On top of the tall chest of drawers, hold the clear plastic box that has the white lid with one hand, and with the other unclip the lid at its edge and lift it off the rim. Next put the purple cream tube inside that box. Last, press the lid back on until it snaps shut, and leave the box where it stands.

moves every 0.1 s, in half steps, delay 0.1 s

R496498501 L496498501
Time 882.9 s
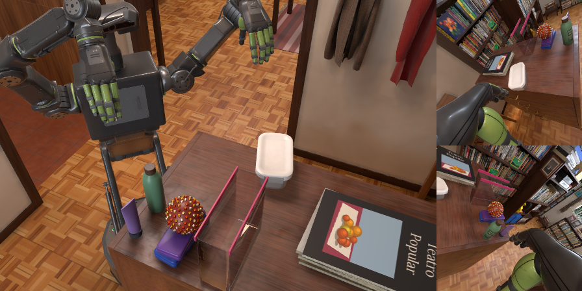C543 R435636437501600500534500406096t515488623i521606624m504606625r487607622l472604602e360627465 L522637498500600500467499594096t515512623i521394624m504394625r487393622l472396602e517640575

hold
Ri501500500r500489501l500498501
Ri502500500m501500500r500458494l502476507
Rm502500500r502437467l506446496
Rm502500500r503449447l507439468
Ri501500500r502476456l505461455
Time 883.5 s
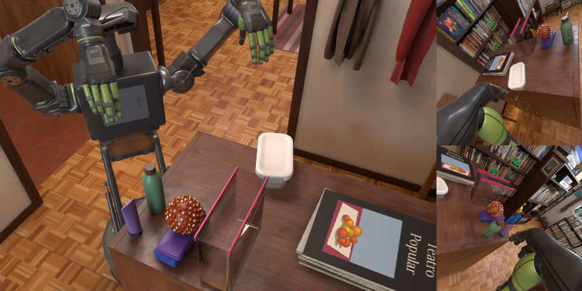C543 R435636437501600500534500406096t515488623i523605624m505606625r488551603l476563606e360627465 L522637498500600500467499594096t515512623i521394624m504394625r487393622l472396602e517640575

Rr501496479l501489465
Rl500501483
Rr500500498
Rr500501496l501500497 Lt500501499i500498499
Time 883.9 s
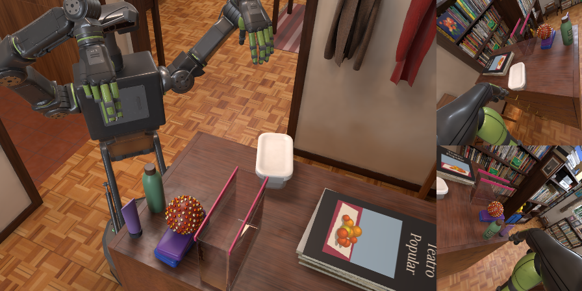C543 R435636437501600500534500406096t515488623i524605624m506606625r490539570l478539562e360627465 L522637498500600500467499594096t515512623i521394624m504394625r487393622l472396602e517640575

Lt500508497i500491496m500495498r500498499
Rr500500498 Lt499515492i500484491m500490494r500492495l499495497
Rr500500499 Lt501520487i500478485m500481487r500485490l499489492
Lt502517486m500481486r500483488l498482484
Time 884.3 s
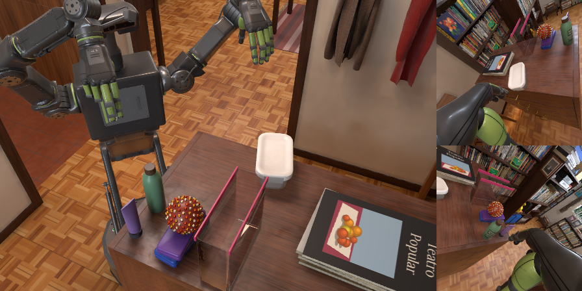C543 R435636437501600500534500406096t515488623i524605624m506606625r490540567l479539560e360627465 L522637498500600500467499594096t515522618i521385620m504387621r487388619l471393601e517640575

Lt500510491i500490490m500487490l499487487
Lt499505494i500495494m500493494r500492494
Lt499501498r500494495l499496495
Lt500499501i500501501m500501501r500498498l500499499
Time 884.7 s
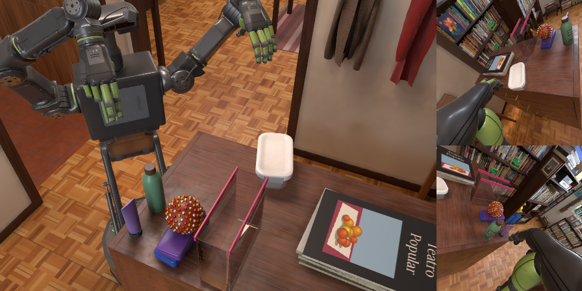C543 R435636437501600500534500406096t515488623i524605624m506606625r490540566l479539560e360627465 L522637498500600500467499594096t515536607i521371608m504370609r487373608l471380589e517640575

R510508499502500493500 L502504485498492501500t500492508i500512510m500512510r500512509l501506505
R530522497505500484500 L508514460496480501500t500488509r500512510l502511510
R551538495509500476500 L513522441495472504500t500488509i500514510m500513510r500512509
R565546492510500472500 L515526434493468504500t500491505i500507504m500506504l500503503
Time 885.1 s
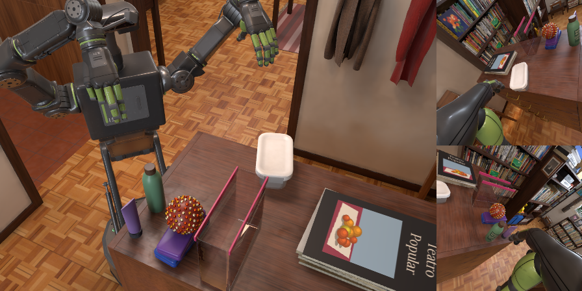C543 R440639437509600503534499406096t515488623i524605624m506606625r490540566l479539560e360630461 L523639493499600498457501590096t515527614i521381616m504380617r487381614l472386595e516638573

R568550491511500469500 L515524434493468504500i500505503m500505503r500504502l500501501
R569550493513500469500 L514524437493466504500t500497502
R570550495513500467500 L513524440492466502500t500501501i500502501m500503501r500501501
R570552495511500467500 L514524439492468502500t500494502i500508503m500505501
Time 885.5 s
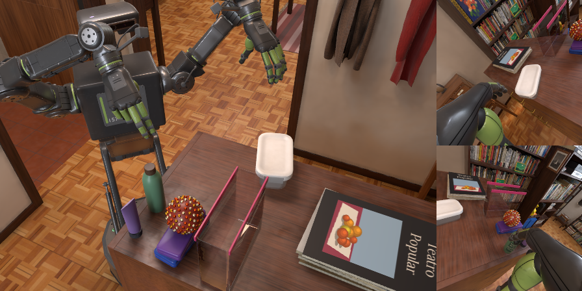C543 R457650435531594512534501406096t515488623i524605624m506606625r490540566l479539560e363637454 L527645477496600493436503576096t515520619i521387620m504386621r487386617l472389597e514633566

R567552492511502467500 L514524439492468502500t500502499i500499500m500501500e504492453
R567552487513502467500 L514524437491468505500t500499500i500498500m500499500e509496447
R570554482513500467500 L514524437491468505500t500502499i500496498e507498443
R569556479511500467500 L514524437492468502500e509502436
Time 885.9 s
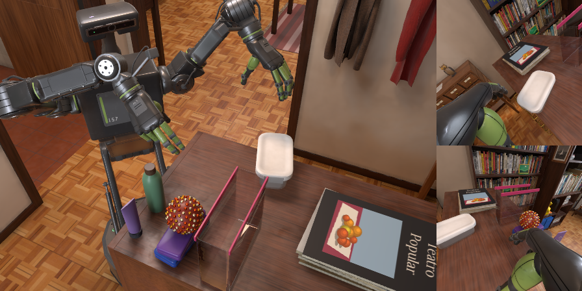C543 R474662433553582520533501406096t515488623i524605624m506606625r490540566l479539560e366647447 L531651463496599487419504558096t515519619i521387621m504388622r487386618l472389597e514632554

R565556473511500467500 L514526439492466502500m500499500e510508432
R564556470513500467500 L513524440493466504500e507510429
R560554471511502469500 L512524438493468504500e506514427
R556550470510502472500 L512524438493468504500e503516424
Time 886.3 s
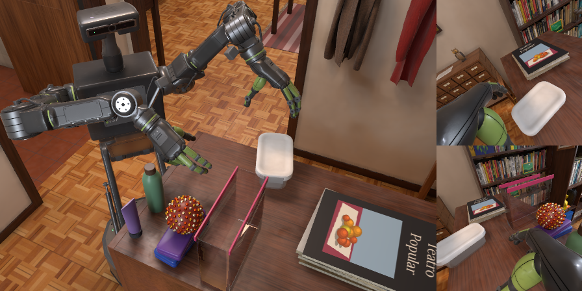C543 R490674427571565527534502406096t515488623i524605624m506606625r490540566l479539560e372659441 L535657449497598481407504535096t515519619i521387620m504387622r487386618l472389597e516634539

R547542475509500474500 L512522444492470502500e500518427
R536532480506500479500 L509520449494474502500e498520434
R519518488503502489500 L506512467496482501500e497514451
R505506496501502496500 L500502487498492501500
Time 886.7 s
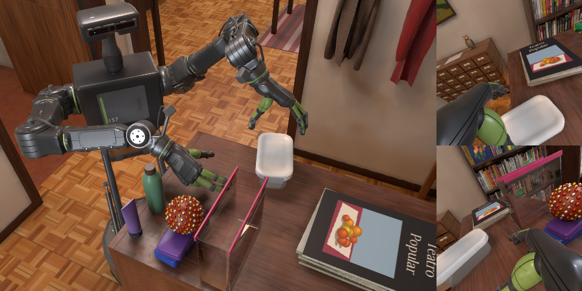C543 R500682422580551531534502406096t515488623i524605624m506606625r490540566l479539560e377668438 L538662436499597477401503515096t515519619i521387620m504387622r487386618l472389597e515637525

hold
hold
hold
hold
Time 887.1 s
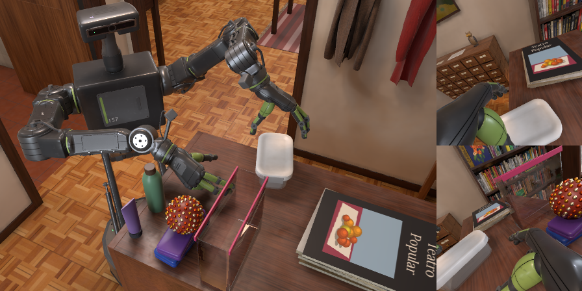C543 R501683422581550530534502406096t515488623i524605624m506606625r490540566l479539560e377669438 L538662435499597476401503513096t515519619i521387620m504387622r487386618l472389597e515637525

R496498499 L496500499
R494496500 L494498500
hold
L495494504
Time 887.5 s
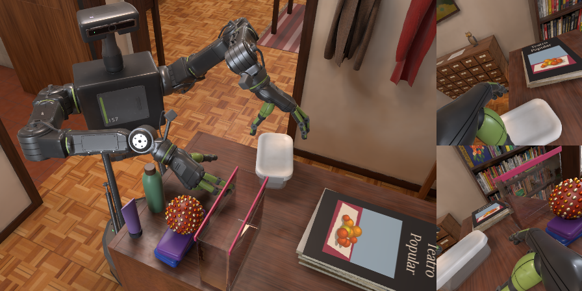C543 R501682421581550530534502406096t515488623i524605624m506606625r490540566l479539560e377669438 L538663435499597476401503513096t515519619i521387620m504387622r487386618l472389597e515637525

hold
hold
L498520501e514516498
L498540501498500501500e525528500
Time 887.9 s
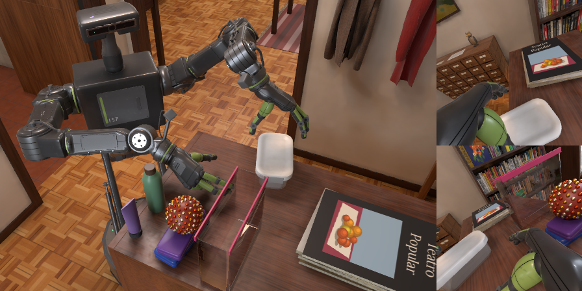C543 R500682422581550530534502406096t515488623i524605624m506606625r490540566l479539560e377669438 L538663435500597476401503513096t515519619i521387620m504387622r487386618l472389597e516638525

R498498501 L499546503e524526503
L496544501e517520501
L496536499
L497532499
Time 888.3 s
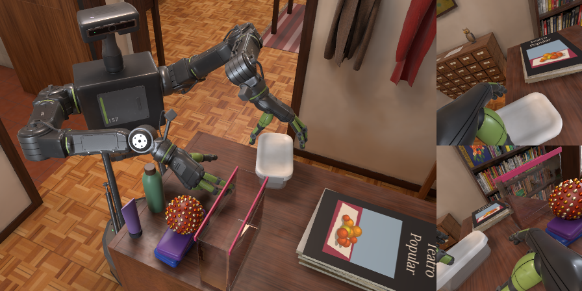C543 R501682421581550530534502406096t515488623i524605624m506606625r490540566l479539560e377669438 L538673435499597475401502513096t515519619i521387620m504387622r487386618l472389597e521643526

L497530499
L495526497
L496512499
hold
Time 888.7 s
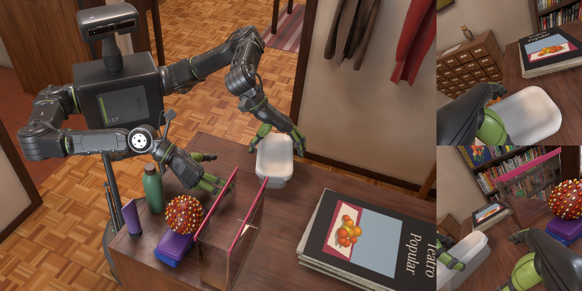C543 R501682421581550530534502406096t515488623i524605624m506606625r490540566l479539560e377669438 L538680434499597475401502513096t515519619i521387620m504387622r487386618l472389597e522644526

hold
Lt500496503i500504503m500507504r500506503l500506504
Lt500489505i500510505m500513503r500512504l500510507
L498498501t500488505i500511505m500513503r500512503l500510506
Lt500487503i500512503m500511501r500510501l500508505
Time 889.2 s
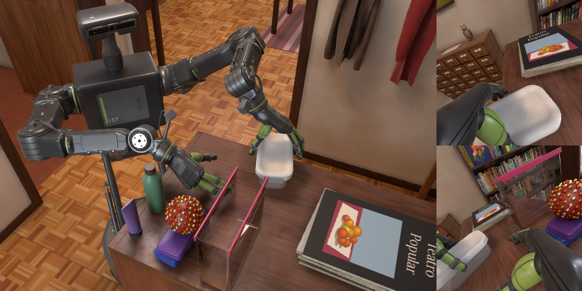C543 R501682421581550530534502406096t515488623i524605624m506606625r490540566l479539560e377669438 L538680434499597475401502513096t515513622i521393623m504396625r487394621l472396602e522644526

Lt500502499i500508501l500501501
Lt500495501i500505501m500502500l500496497
Lt500479504i500509502m500504500r500503501l501500500
Lt501463504i500514503m500507500r500505501l500502501
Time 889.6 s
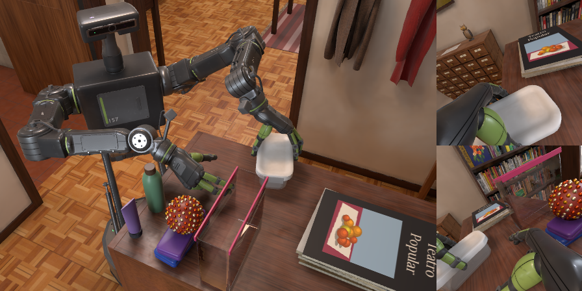C543 R501682421581550530534502406096t515488623i524605624m506606625r490540566l479539560e377669438 L538680434499597475401502513096t515512623i521401625m504401625r488401621l472398603e522644526

Lt500461503i500518503m500509501r500506501
Lt500459503i500524501m500515500
Ll500498499
hold
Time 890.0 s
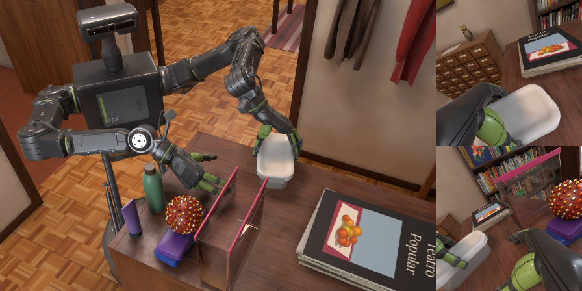C543 R501682421581550530534502406096t515488623i524605624m506606625r490540566l479539560e377669438 L538680434499597475401502513094t516509624i521401625m504401625r487401622l472399604e522644526

Lt499459503i499521502m501514500
L497498503l500501501
L493498504499508498500
L487498506499518498500
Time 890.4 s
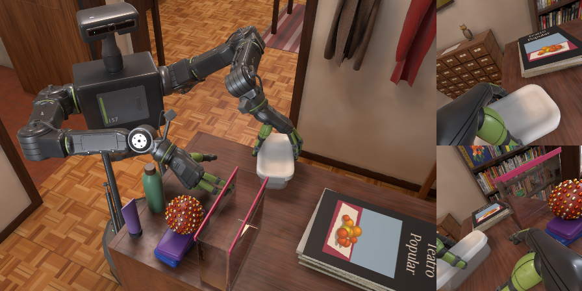C543 R501682421581550530534502406096t515488623i524605624m506606625r490540566l479539560e377669438 L538680434498597475401502515094t517509624i521400625m504400625r487400621l472398604e522645527

L483496507500524500500t498459502i500523501r501506501l500499499
L481496506500526500500
L481494506499526498500
L481494506499526498500t497460502l500497498
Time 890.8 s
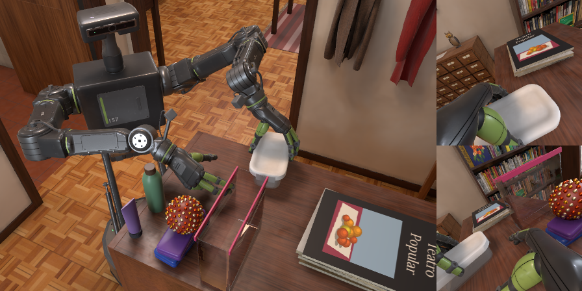C543 R501682422581550530534502406096t515488623i524605624m506606625r490540566l479539560e377669438 L535679435494597476406502533093t516509624i521400624m504400625r488400622l472397603e525646531

L481494506500526500500
L481496506500526500500
L481496506497528499500
L482498508498526501500
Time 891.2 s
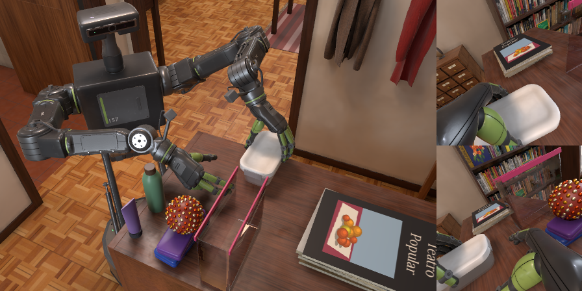C543 R501682421581550530534502406096t515488623i524605624m506606625r490540566l479539560e377669438 L531679436490597478415503552094t515509624i521401624m504400625r488400622l472395601e528649535

L482498508500526500500
L481498506500526500500
L485500505500520500500
L489500504500516500500
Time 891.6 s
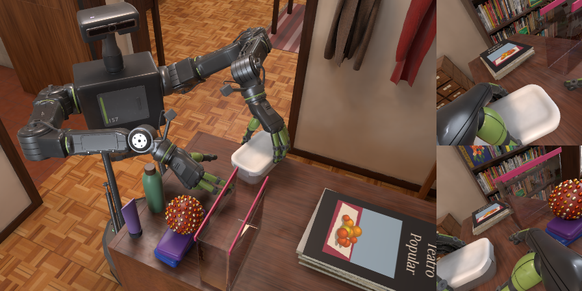C543 R501682421581550530534502406096t515488623i524605624m506606625r490540566l479539560e377669438 L528680437486597480426503567094t515509624i521401624m504400625r488400622l472395601e530651538

L490500503
hold
hold
R514504510
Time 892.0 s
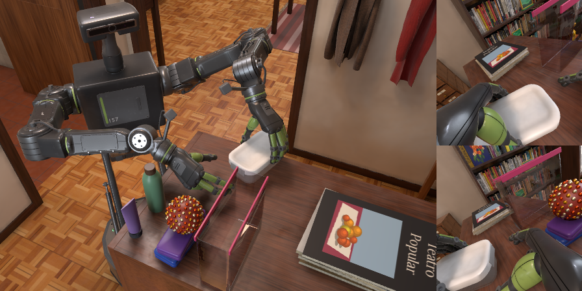C543 R501682421581550530534502406096t515488623i524605624m506606625r490540566l479539560e377669438 L527680438485597481428502570094t515509624i521400624m504400625r488400621l472395601e530652538

R531508518
R541510523500502500500 Lt500460503i499523502
R543510524
R538508522
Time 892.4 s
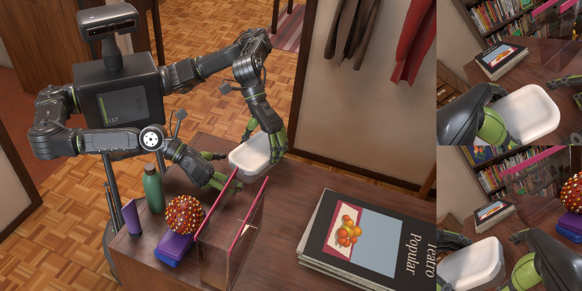C543 R508685425581550530533502406096t515488623i524605624m506606625r490540566l479539560e383669440 L527680438484597481428502570094t515510624i521401624m504400625r488400622l472395601e530652538

R533504517
R527500513 L496500501499500498500
R523498512
R513498507
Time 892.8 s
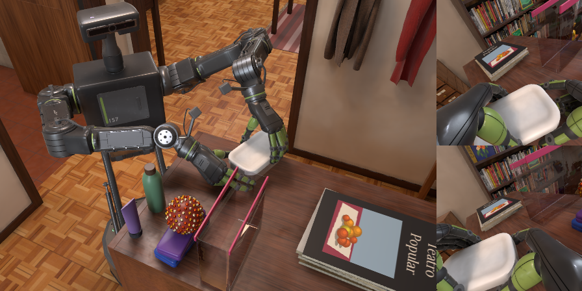C543 R516686429581550530533502406096t515487623i524605624m506606625r490540566l479539560e392670443 L527680438485597481428502570094t515510624i521400624m504400625r488400622l472395601e530652538

hold
R499498503 L496500501
Ri500493501m500494500
Ri500485501m500488500
Ri500486501m500488500
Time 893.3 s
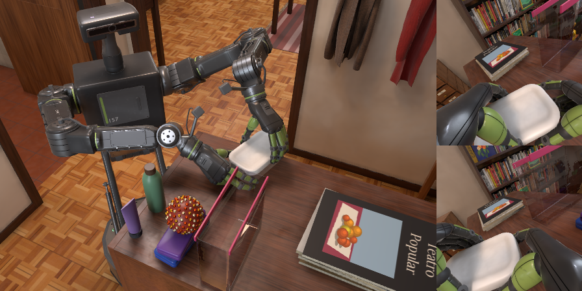C543 R517686429581550530533502406096t514487623i524597626m506600625r490540566l479539560e393671444 L527680438485597481428502570094t515509624i521400624m504400625r487400622l472395601e530652538

Ri500489500m500488500
Ri500490500m500488500
Ri500501500m500489500
Rt501509503i500501500m500501500r500500499l500500499
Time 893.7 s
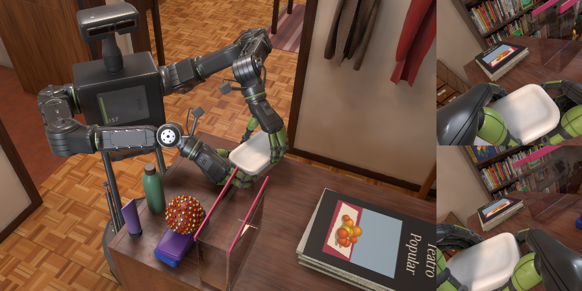C543 R517686429581550530533502406085t514486622i524587626m506585625r490540566l479539560e393671444 L527680438485597481428502570094t515509624i521400624m504400625r487400622l472395601e530652538

Rt501517504i500497500m500501500r500500497l500500497
Rt501521504i499491500m500498499
Rt501517503i499490500r500500497l501500497
Rt502515503i499485500m500493499r500500497l501501497
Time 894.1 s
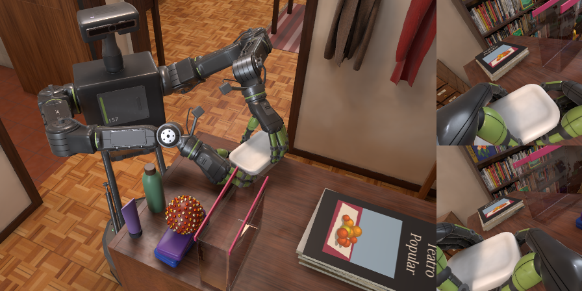C543 R517686429581550530533502406074t514497625i524589625m506585625r490540563l479539557e393671444 L527680438485597481428503570094t516509624i521400624m504400625r487400622l472395601e530652538

Ri499484499m500493499r500500497
Rt502514502r500500497l500500498
Rt503518503i499488500m500495500r500500497l500500498
R498500501 Lt498461503i500524502
Rt503514503i499486500r500501497l500501498
R496502501
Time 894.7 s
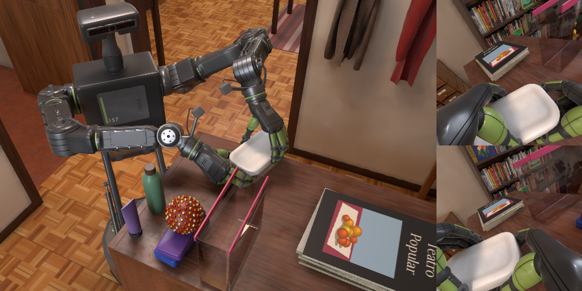C543 R517686429581550530533502406074t513497625i524588625m506584625r490540559l479540553e393671444 L527680438485597481428502569094t516509624i521400624m504400625r487400622l472395601e530652538

hold
R498502501i499488500r500501499l500501499 L494494502
R498502501500502500500 L494488502t497461503
L494484500
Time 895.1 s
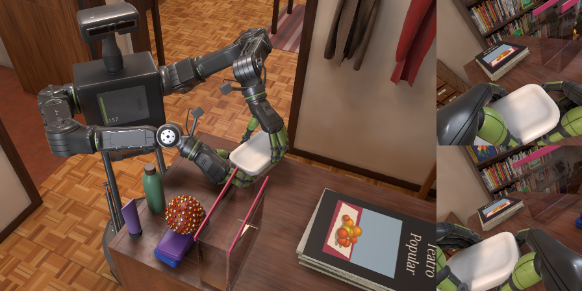C543 R517686429582550530533502406078t514493625i524588625m506584625r490541557l478541552e393671444 L527679438485597481428502569094t516509624i521400624m504400625r487400622l472395601e530651538

Rt503517503i498487500r499502499 L494480502
L494476502
L495476504
Rt500517501i499489500m500495499 L494482502
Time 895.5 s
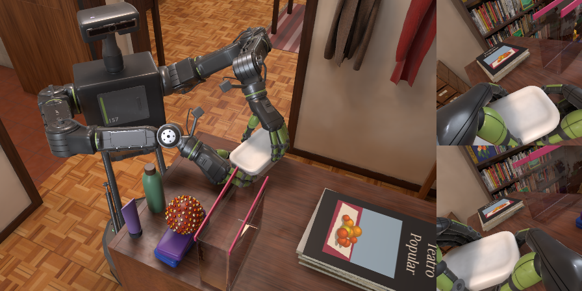C543 R517687429582550529533501405068t516499626i523584625m506580625r490543556l478542551e393671444 L527677438485597481428503570094t514509624i521400625m504400625r488399621l472395601e529650538

Rt499518500 L494488502
Rt498518500 L494490502
Rt498519500m500497499
Ri499490499
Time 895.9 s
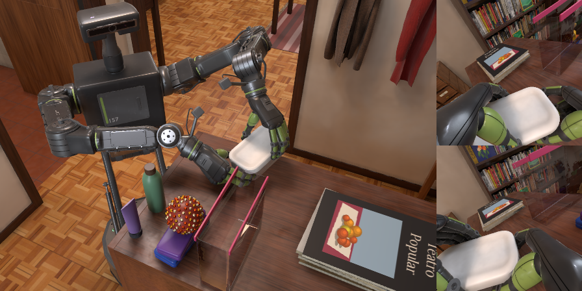C543 R517686429582550529533502405066t516499625i524583625m506578624r490543556l478542551e393671444 L527676438486597481428503570094t514509624i521400625m504400625r488399621l472395601e529650538

Rt499514501i500492500
Rt500505501i500497500m500499500 L497496503t501461503
Rt500499500i500501500m500502500 L497500503499500503500
Rt500497500i499504500m500504500 L497504503495500506500e511516501
